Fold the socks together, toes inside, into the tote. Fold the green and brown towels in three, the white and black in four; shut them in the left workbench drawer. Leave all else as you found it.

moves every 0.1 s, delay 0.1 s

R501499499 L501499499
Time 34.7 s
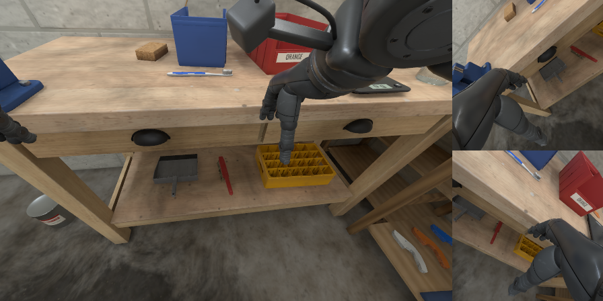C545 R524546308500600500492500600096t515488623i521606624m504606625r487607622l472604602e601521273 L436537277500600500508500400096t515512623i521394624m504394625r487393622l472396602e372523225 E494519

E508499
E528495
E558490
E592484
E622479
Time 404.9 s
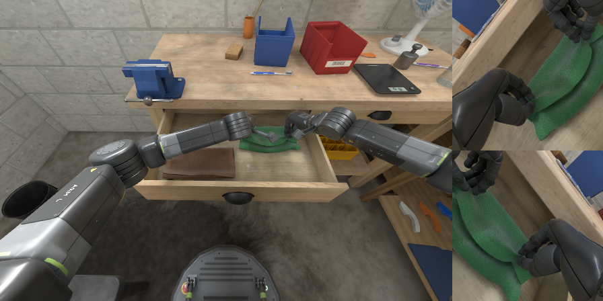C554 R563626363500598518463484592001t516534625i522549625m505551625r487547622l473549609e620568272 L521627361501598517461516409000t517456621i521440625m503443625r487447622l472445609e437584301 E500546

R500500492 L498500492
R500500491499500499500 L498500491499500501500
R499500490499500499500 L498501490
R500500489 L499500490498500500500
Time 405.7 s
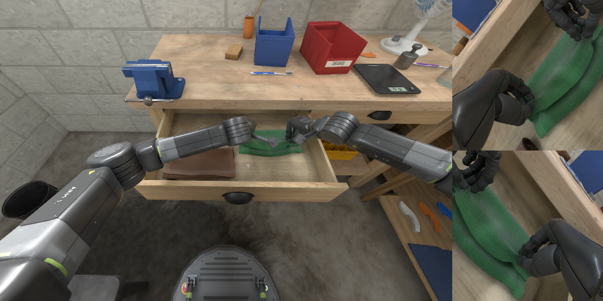C554 R564627357501599514464487592001t516533625i522549625m505551625r487547622l473549609e622568269 L521627355500599515461514409000t517456621i521440625m503443625r487447622l472445609e435586300 E500546

R499499496 L499499496
Lm501507497
hold
hold
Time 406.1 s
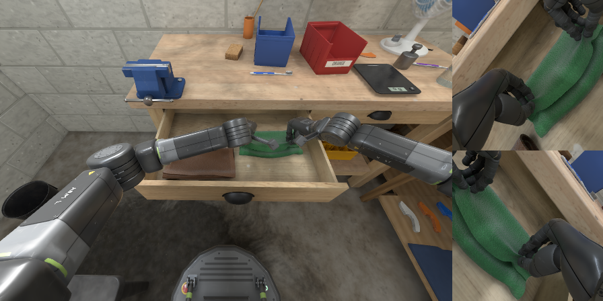C554 R564627356500599513464488592001t516533625i522549625m505551625r487547622l473549609e623568268 L521628354500599514461513409000t517456621i522440625m504443625r487447622l472445609e435586300 E500546

R499499498t502528489i497486494m499494497r500502500l499502500 L499499499t501484493i499513495m501505497r500498500l500498500
R500500498t500513495i499501499m499505499r499511501l498510501 L499500498499500500500t499499499i499504498m500497499r500491500l499491501
R500500497499500500500t499495499i499517501m499516501r499521501l498520501 L498500497498500500500t498516502i499492499m500488500r500486500l500484501
R500500497t499488499i500522500m500520500r499522500l500521500 L498500497t498522503i499489500m500486501r500483500l500486500
R500500497498500500500t499484500i499522498r501515499l501513499 L498500497499500500500t498523503i500487501m500488501
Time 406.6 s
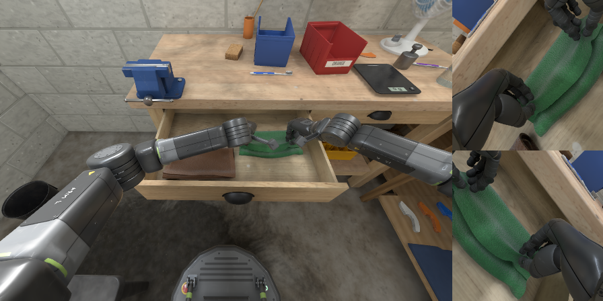C554 R564628355500599513464488592009t515534624i521556627m504561626r486561622l470562610e623568268 L521628353500599513461512408011t516463622i521437624m504436625r487437622l472434610e435586300 E500546

R500500497t500490500i500513498m500508499r501507499l501508499 L499500497499500500500t499512502i500493501l501494499
R500500497498500500500i500504500l501504500 L499501497498500500500t500503500i500498500m500498500
R500500497l501503500 L499500497498500500500i500501500
R500500498499500500500t500500501 L498500498
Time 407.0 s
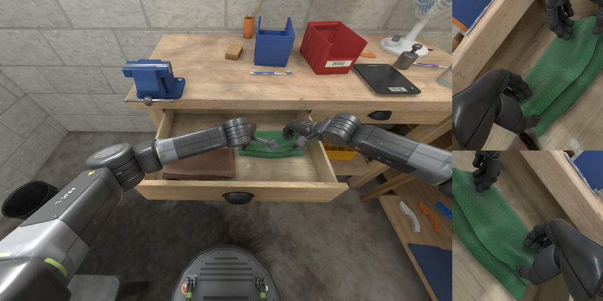C554 R564628354500599510464490593036t515521624i521573625m504572625r487572621l472574609e623568268 L520629353500599511461510408037t515479624i521428625m504428625r487428622l473426609e435586300 E500546

R500500498499500500500 L498500497499500500500
R500500497 L498501497498500500500
R500500497499500500500 Le500497502
R500501497498500500500 L498500498498500500500
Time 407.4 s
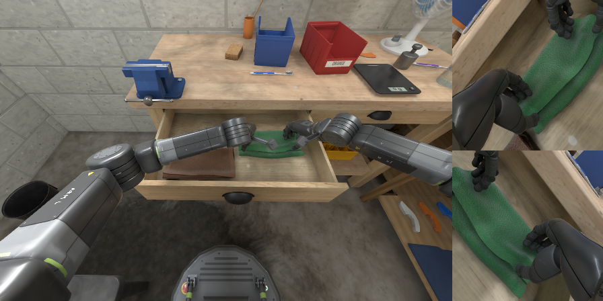C554 R564629354500600509464491593036t515521625i521572625m504572625r487572621l473574609e623567268 L520629352500600509461508408035t515478624i521428626m504428625r487428622l473426609e435586300 E500546

R500500497 L498500498
hold
hold
R499499499
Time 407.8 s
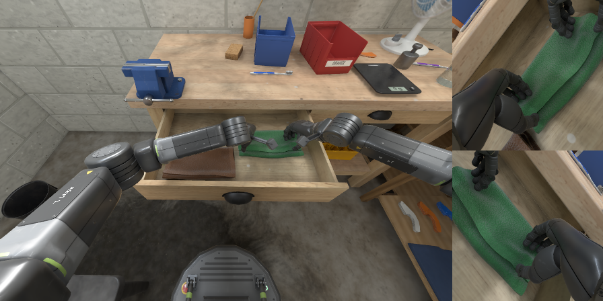C554 R565629353500600508464493593036t515521625i521572625m504572625r487572621l473574609e624567268 L520629351500600507461507408035t515478624i521428626m504428625r487428622l473426609e434586300 E500546

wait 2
R500491498499500499500 L499490499499500500500
R500481497497500499500 L499481499497500500500
R501470495495500500500 L498469499495500499500
R502465492494500500500 L498465498494500499500
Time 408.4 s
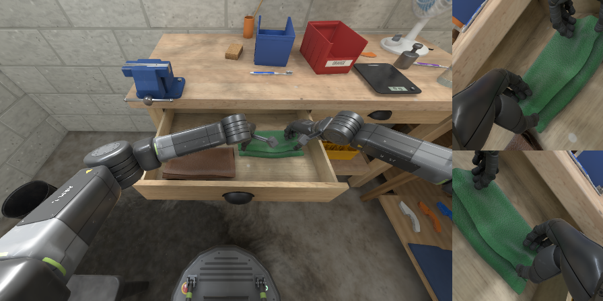C554 R565627352501600506464495593036t515521625i521572625m504572625r487572621l473574609e624566268 L520627351499600506461505408035t515478624i521428626m504428625r487428622l473426609e434584301 E500546

R503463490 L496462498
R503463489498500500500 L494464496498500500500
R504466487 L490465492e492482505
R505466486499500500500 L487467489
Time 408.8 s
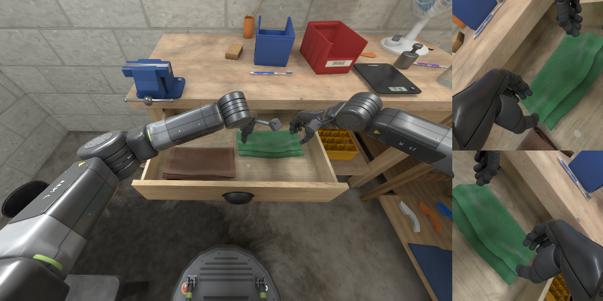C554 R566614349500600501464500593036t515521625i521572625m504572625r487572621l473574609e626561266 L519613350500600500461500408035t515478624i521428626m504428625r487428622l473426609e434578303 E500546

R506467484 L484467485
R506468482 L480469482
R507470481 L477470479
R508472480 L476471478
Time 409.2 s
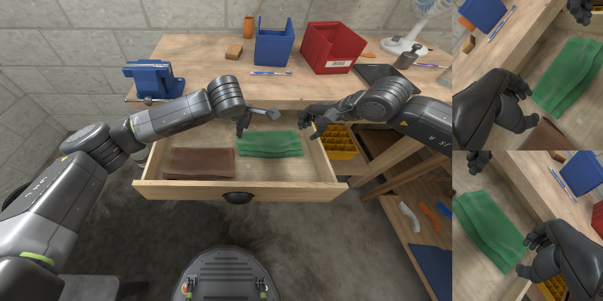C554 R569602344500600500464500593036t515521625i521572625m504572625r487572621l473574609e629556261 L513602345500600500461500408035t515478624i521428626m504428625r487428622l473426609e428573304 E500546

R507477483 L479477480
R505484487 L484484484
R502491493 L491492491
hold
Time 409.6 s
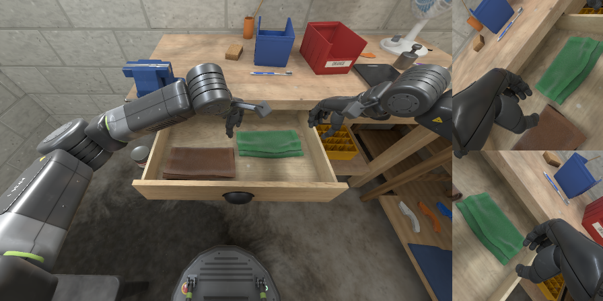C554 R572593338500600500464500593036t515521625i521572625m504572625r487572621l473574609e631553256 L505593338500600500461501408035t515478624i521428626m504428625r487428622l473426609e421570304 E500546

hold
L499499499
hold
R497497498 L494497498
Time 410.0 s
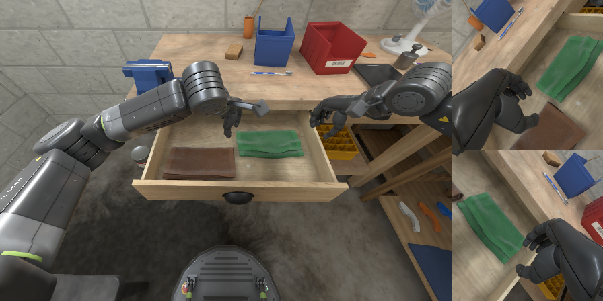C554 R572592337500600500464500593036t515521625i521572625m504572625r487572621l473574609e632553255 L504592338500600500461500408035t515478624i521428626m504428625r487428622l473426609e420570303 E500546

R495493496 L486494496
R491489494 L475489494500499500500
R488485492 L465485492e471492491
R485482491500501500500 L459482491500499500500e465490488
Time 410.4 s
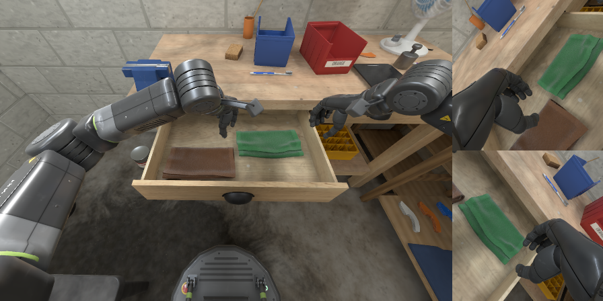C554 R570590336500600500464500593036t515521625i521572625m504572625r487572621l473574609e631553255 L500590336500600500462500408035t515478624i521428626m504428625r487428622l473426609e416569302 E500546

R484481490e498492506 L456482491
R485480490 L456482491500499500500
R486482490500501500500 L457482491
R485481491 L457481490499499500500
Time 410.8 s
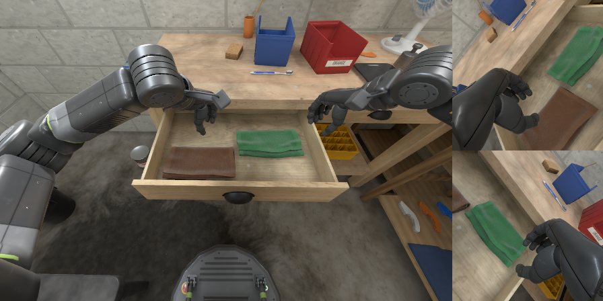C554 R565584332500600500465500594036t515521625i521572625m504572625r487572621l473574609e631550257 L484584333500600500463500407035t515478624i521428626m504428625r487428622l473426609e403566297 E500546

R485482490 L457482490499499500500
R485481490 L456482491
R485481490500501500500 L457482491500499500500
R486483492 L462483492
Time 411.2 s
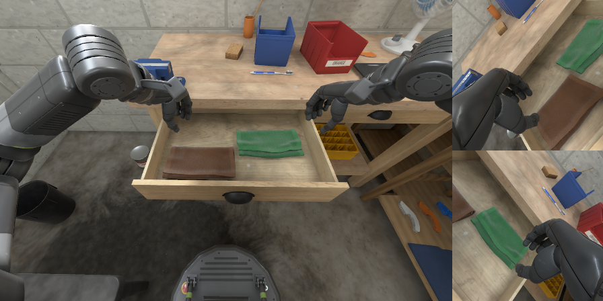C554 R560577329500600500466500594036t515521625i521572625m504572625r487572621l473574609e630548260 L468577330501600500464500407035t515478624i521428626m504428625r487428622l473426609e390563288 E500546

R489487493 L470487493
R494492496 L482492495
L492496497
R500498499
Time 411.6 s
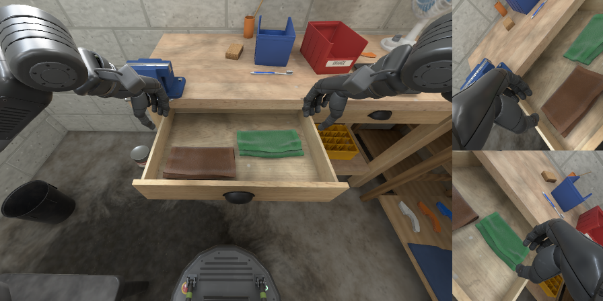C554 R556572327500600500466500594036t515521625i521572625m504572625r487572621l473574609e628546264 L456572328501600500465500407035t515478624i521428626m504428625r487428622l473426609e382561280 E500546

hold
hold
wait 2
B500498498
B502492493
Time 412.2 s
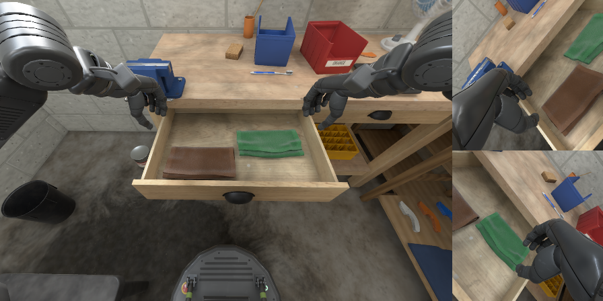C554 R556572327500600500466500594036t515521625i521572625m504572625r487572621l473574609e628546264 L456572328500600500465500407035t515478624i521428626m504428625r487428622l473426609e382560280 E500546

B504483485
B506474476
B507465468
B509457461
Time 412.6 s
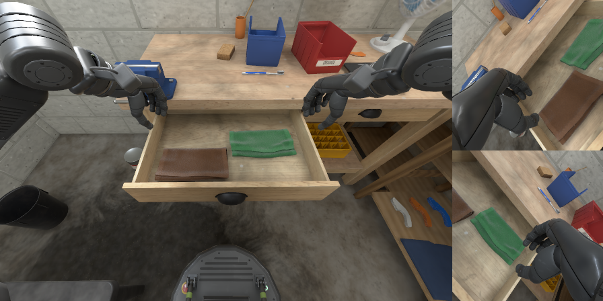C554 R556571327501600500466500594036t515521625i521572625m504572625r487572621l473574609e630546264 L456572328501600500465500407035t515478624i521428626m504428625r487428622l473426609e383560280 E500546

B510450455
B511443449
B512438444
B512434440
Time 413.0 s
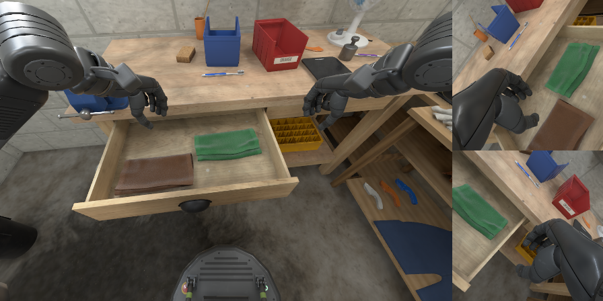C554 R556572327500600500466500594036t515521625i521572625m504572625r487572621l473574609e629546263 L456572328501600500465500407035t515478624i521428626m504428625r487428622l473426609e382560280 E500546

B512431437
R500499498 B513428435
B513428435
B513428435
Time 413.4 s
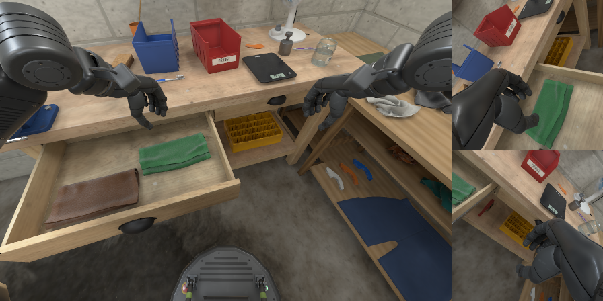C554 R556572326500600500466500594036t515521625i521572625m504572625r487572621l473574609e628546263 L456572327501600500464500407035t515478624i521428626m504428625r487428622l473426609e382560279 E500546

B512431438
B512434440
B512437443
B511443448
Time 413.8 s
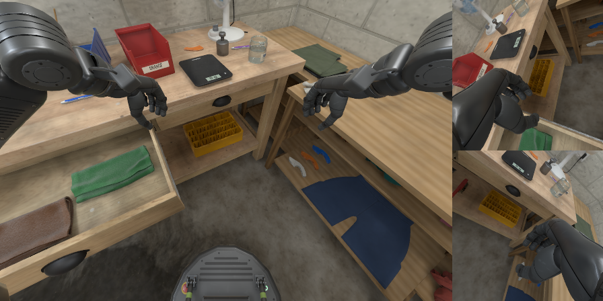C554 R556572326500600500466500594036t515521625i521572625m504572625r487572621l473574609e628546263 L456572327500600499465500407035t515478624i521428626m504428625r487428622l473426609e381560279 E500546

B510450455
B508457460
B507464468
B506472475
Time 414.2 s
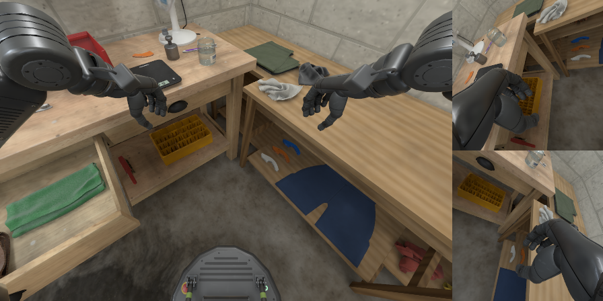C554 R555572326500600500466500594036t515521625i521572625m504572625r487572621l473574609e627546263 L455572327500600500465500406035t515478624i521428626m504428625r487428622l473426609e380560279 E500546

B505481483
B502491491
B503498494
B507501489
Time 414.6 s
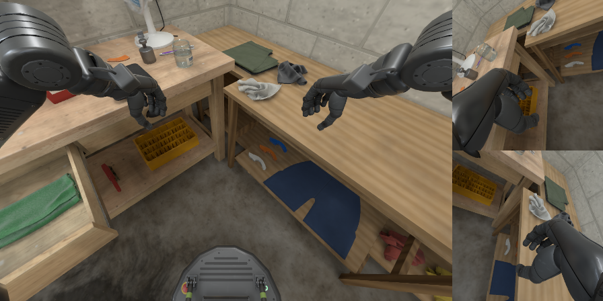C554 R555572327500600500466500594036t515521625i521572625m504572625r487572621l473574609e627546264 L455572328500600499465500407035t515478624i521428626m504428625r487428622l473426609e380560279 E500546

B514502478
B521501466
B528501455
B534500446
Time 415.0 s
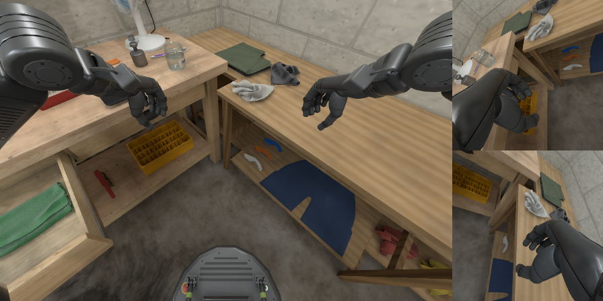C553 R556572327500600500466500594036t515521625i521572625m504572625r487572621l473574609e629546265 L456572328501600500465500406035t515478624i521428626m504428625r487428622l473426609e382561281 E500546

B539501437
B543501431
B547501425
B549500421
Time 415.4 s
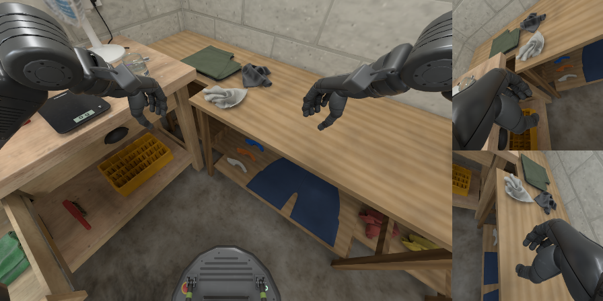C554 R556572327500600500466500594036t515521625i521572625m504572625r487572621l473574609e628546264 L456572328501600500465500407035t515478624i521428626m504428625r487428622l473426609e382560280 E500546

B551500418
B552500416
B552500416
B550500418
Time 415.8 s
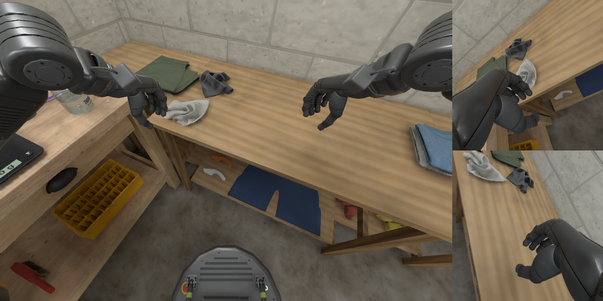C554 R556572327500600500466500594036t515521625i521572625m504572625r487572621l473574609e628546264 L456572328501600500465500407035t515478624i521428626m504428625r487428622l473426609e382560280 E500546

B549500422
B546500426
B541500433
B537501440
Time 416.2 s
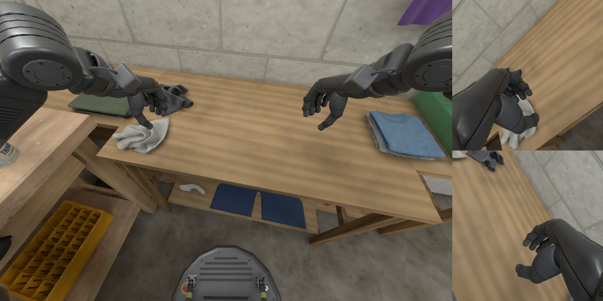C554 R556572326500600500466500594036t515521625i521572625m504572625r487572621l473574609e629546263 L456572328501600499465500407035t515478624i521428626m504428625r487428622l473426609e382560279 E500546

B532501448
B526501459
B519501469
B512501480
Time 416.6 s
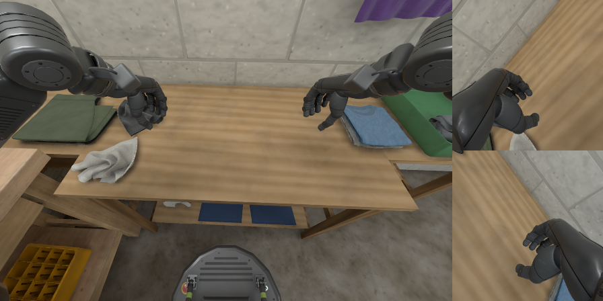C554 R556572326500600500466500594036t515521625i521572625m504572625r487572621l473574609e628546263 L456572327500600499465500407035t515478624i521428626m504428625r487428622l473426609e382560279 E500546

B505500491
hold
hold
hold
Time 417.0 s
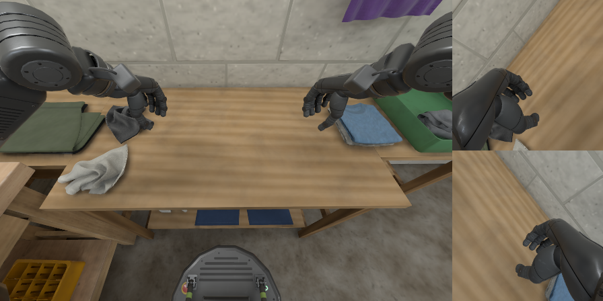C554 R556572326500600500466500594036t515521625i521572625m504572625r487572621l473574609e628546263 L456572327500600500465500406035t515478624i521428626m504428625r487428622l473426609e381560279 E500546

hold
L489501502500504500500t500499500i500502500m500502500r500503500l500502500
L478501504500508500500t500497500i500503500m500501500
L464504506500512500500t501488498i500507499m500503499
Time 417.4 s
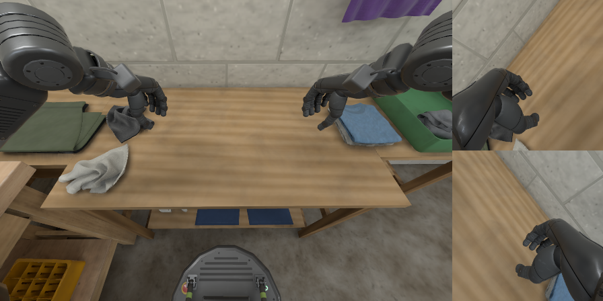C554 R556572327500600500466500594036t515521625i521572625m504572625r487572621l473574609e628546264 L455572328500600500463500407035t515478624i521429626m504428625r487428622l473426609e381561279 E500546

L457508508500515500500t500499500i500502500m500501500
L454513508501517500500t501491498i500505498m500504499
L455515508501518500500t499505501i500497500m500501500
L458517508501518500500
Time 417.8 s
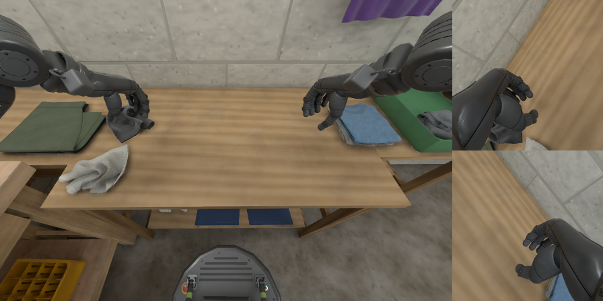C554 R556572327500600500466500594036t515521625i521572625m504572625r487572621l473574609e628546264 L440575331500600499447500415025t516472623i521434625m504431625r487430622l473428609e373562267 E500546

L461519508500517500500
L464521507500517501500
L466524507500517501500
L469527506501516501500
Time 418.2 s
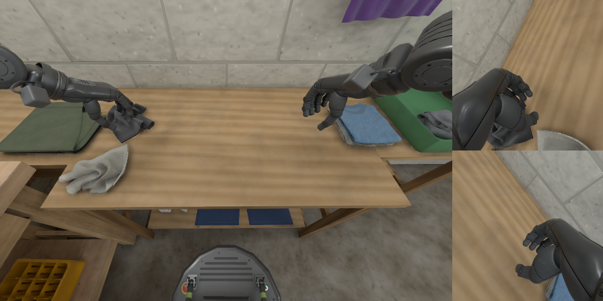C554 R556572327500600500466500594036t515521625i521572625m504572625r487572621l473574609e628546264 L425583335500600499429500430030t515476624i521431625m504431625r487430622l473428609e369563258 E500546

L470532506501514500500
L472536505500514500500
L475538504500513500500
L482533503500511500500
